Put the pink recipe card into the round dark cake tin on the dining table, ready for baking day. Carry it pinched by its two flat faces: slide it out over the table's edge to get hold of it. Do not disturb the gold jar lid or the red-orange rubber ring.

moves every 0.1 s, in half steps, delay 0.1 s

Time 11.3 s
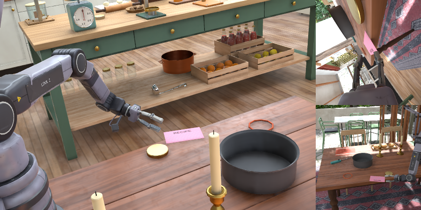C525 R481645526587535467472593525030

R490520503478492472500
R492524503478492472500
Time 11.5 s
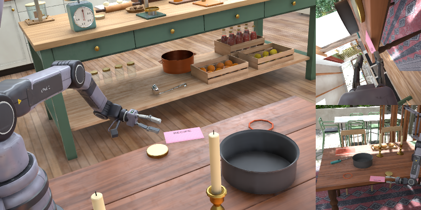C525 R479647527592523468482597515030

R497530500481492477500
R502532496486494483500
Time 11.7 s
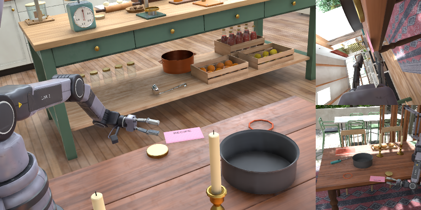C525 R478649527595510469492599507030

R504522495493496490500
hold
